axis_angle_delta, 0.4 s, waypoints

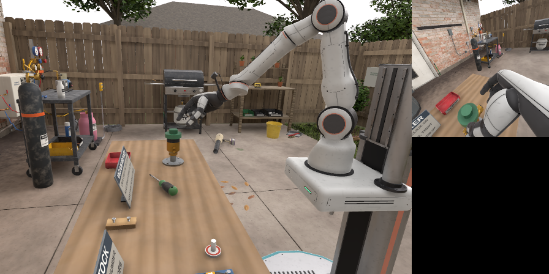R 601 -308 202, 64 28 -71, 41 -91 0, 58, tips 21 12 177, 21 121 178, 9 62 105, -14 57 93, -30 55 85. Camera 614 845 460, -10 -95 -28, -100 9 4

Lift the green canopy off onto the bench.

position: 4.6 2.0 -6.4; rotation: 0.32 0.75 0.58 0.3; gripper: 5.9; thumb: -0.1 0.0 0.0; index: 0.0 0.0 0.0; middle: 0.0 0.0 -0.1; ring: 0.0 0.0 0.0; little: 0.0 0.1 0.0
